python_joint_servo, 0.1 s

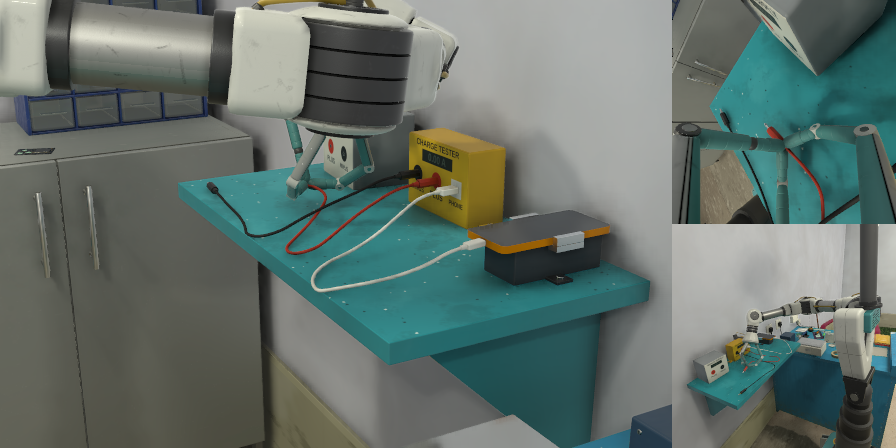R joints 89 18 -91 80 -70 65 -55, 516 177 12, -19 50 -85, 29 -79 -53, 1, tips 0 -5 164, 7 2 167, -7 2 167. Torso joints 272. Camera 190 -1012 375, 29 91 -31, 95 -31 -1
arm.servo_j([1.552, 0.321, -1.591, 1.397, -1.226, 1.142, -0.962])
arm.gripper.move(0.001)
arm.move_thumb(0.000, -0.005, 0.164)
arm.move_index(0.007, 0.002, 0.167)
arm.move_middle(-0.007, 0.002, 0.167)
torso.move(0.272)

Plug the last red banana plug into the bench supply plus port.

arm.servo_j([1.566, 0.331, -1.590, 1.433, -1.242, 1.106, -0.867])
arm.gripper.move(0.000)
arm.move_thumb(0.000, -0.003, 0.163)
arm.move_index(-0.004, -0.002, 0.161)
arm.move_middle(0.003, -0.002, 0.162)
